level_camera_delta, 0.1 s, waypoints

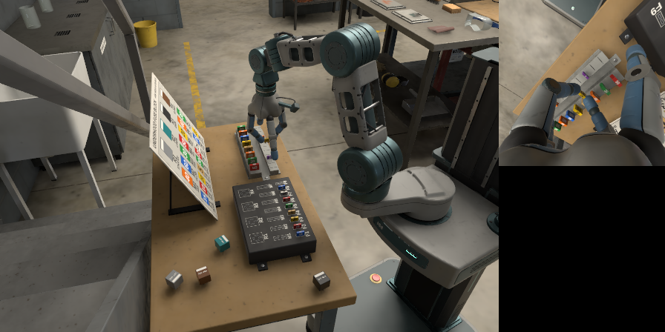R 24 652 972, 0 100 0, -98 0 -19, 14, tips 0 -16 157, 103 0 153, 0 16 157, -99 0 155. Base. Camera 745, -3 62 79, 100 5 0

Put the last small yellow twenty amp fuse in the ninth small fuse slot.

R517500399499500499486t500508497i495500502m500487494r501500500 B500500500
